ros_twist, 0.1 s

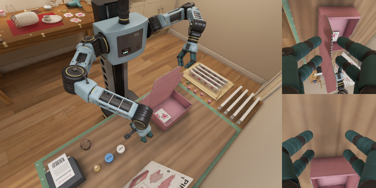R 541 -261 112, -9 12 -99, -100 0 9, 49, tips 19 -33 131, 19 33 131, -19 33 131, -19 -34 131. L 421 183 255, 25 -44 -87, 97 11 22, 23, tips 19 20 131, 19 -19 131, -19 -20 131, -19 20 131. Base. Camera 741 -487 782, -45 45 -77, 65 76 6

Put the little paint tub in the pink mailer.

right_twist: {linear: {x: -0.047, y: -0.242, z: -0.011}, angular: {x: 0.00, y: 0.00, z: 0.00}}
right_gripper: {position: 0.050}
right_thumb: {thumb_x: 0.000, thumb_y: 0.000, thumb_z: 0.000}
right_index: {index_x: 0.000, index_y: 0.000, index_z: 0.000}
right_middle: {middle_x: 0.000, middle_y: 0.000, middle_z: 0.000}
right_ring: {ring_x: 0.000, ring_y: 0.000, ring_z: 0.000}
left_twist: {linear: {x: 0.000, y: 0.000, z: 0.000}, angular: {x: 0.00, y: 0.00, z: 0.00}}
left_gripper: {position: 0.023}
left_thumb: {thumb_x: 0.000, thumb_y: 0.000, thumb_z: 0.000}
left_index: {index_x: 0.000, index_y: 0.000, index_z: 0.000}
left_middle: {middle_x: 0.000, middle_y: 0.000, middle_z: 0.000}
left_ring: {ring_x: 0.000, ring_y: 0.000, ring_z: 0.000}
cmd_vel: {linear: {x: 0.000, y: 0.000}, angular: {z: 0.00}}
